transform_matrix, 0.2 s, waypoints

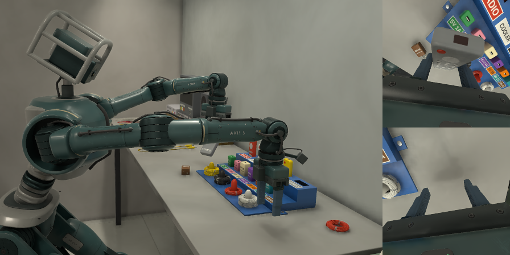R 628 -306 63, 1 0 -100, 25 -97 0, 72. L 539 166 154, -3 -4 -100, 74 -67 1, 52. Base. Camera 347 -1254 463, 7 98 -19, 100 -7 2
right matrix: 0.967 0.254 0.007 0.628 0.254 -0.967 0.003 -0.306 0.007 -0.001 -1.000 0.063; gripper: 0.072
left matrix: 0.669 0.742 -0.032 0.539 0.741 -0.670 -0.043 0.166 -0.054 0.005 -0.999 0.154; gripper: 0.052
base: 0.000 0.000 0.000

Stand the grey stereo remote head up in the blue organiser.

right matrix: 0.967 0.253 0.007 0.628 0.253 -0.967 0.003 -0.306 0.007 -0.001 -1.000 0.063
left matrix: 0.753 0.655 0.055 0.547 0.654 -0.755 0.041 0.125 0.068 0.005 -0.998 0.164; gripper: 0.042
